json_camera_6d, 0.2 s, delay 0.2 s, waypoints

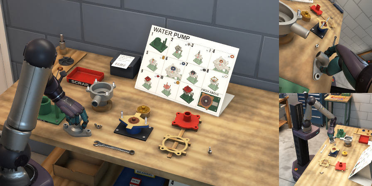R -253 124 1870, 2 81 59, 93 20 -30, 37, tips 15 21 125, 24 73 125, 6 73 125, -10 41 61, -22 40 55. Base. Camera 1187, 2 -83 -56
{"arm": {"position": [-0.253, 0.124, 1.870], "rotation": [0.360, -0.551, 0.753, 0.933, 0.197, -0.302], "gripper": 0.037, "thumb": [0.015, 0.021, 0.125], "index": [0.024, 0.073, 0.125], "middle": [0.006, 0.073, 0.125], "ring": [-0.010, 0.041, 0.061], "little": [-0.022, 0.040, 0.055]}, "base": [0.000, 0.000, 0.000]}

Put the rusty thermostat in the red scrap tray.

{"arm": {"position": [-0.253, 0.107, 1.858], "rotation": [0.360, -0.549, 0.755, 0.933, 0.197, -0.302], "gripper": 0.037, "thumb": [0.015, 0.021, 0.125], "index": [0.024, 0.073, 0.125], "middle": [0.007, 0.073, 0.125], "ring": [-0.010, 0.040, 0.065], "little": [-0.021, 0.039, 0.059]}, "base": [0.000, 0.000, 0.000]}
